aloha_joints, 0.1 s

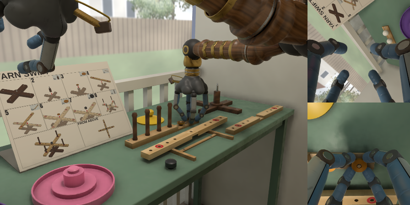R joints -71 9 88 88 -8 -88 124, 540 -299 27, 0 0 -100, -77 -64 0, 29, tips 0 -23 180, 25 0 180, 0 25 179, -24 0 180. L joints 71 -24 -21 138 34 -80 -42, 503 421 356, 81 0 -58, -57 -14 -81, 70, tips 0 45 179, 45 0 179, 0 -45 179, -45 0 179. Torso joints 632. Base. Camera -20 666 382, 60 -76 -25, -79 -62 0
[1.246, -0.415, -0.361, 2.402, 0.600, -1.401, -0.726, 0.36, 0.000, 0.045, 0.179, 0.045, 0.000, 0.179, 0.000, -0.045, 0.179, -0.045, 0.000, 0.179, -1.244, 0.149, 1.534, 1.528, -0.145, -1.529, 2.166, 0.15, 0.000, -0.023, 0.180, 0.025, 0.000, 0.180, 0.000, 0.025, 0.179, -0.024, 0.000, 0.180, 0.632, 0.000, 0.000, 0.000]

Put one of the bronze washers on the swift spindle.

[1.246, -0.415, -0.361, 2.402, 0.600, -1.402, -0.726, 0.36, 0.000, 0.045, 0.179, 0.044, 0.000, 0.179, 0.000, -0.045, 0.179, -0.045, 0.000, 0.179, -1.256, 0.144, 1.542, 1.536, -0.141, -1.535, 2.170, 0.06, 0.000, -0.015, 0.175, 0.013, 0.000, 0.173, 0.000, 0.014, 0.173, -0.012, 0.000, 0.173, 0.632, 0.000, 0.000, 0.000]
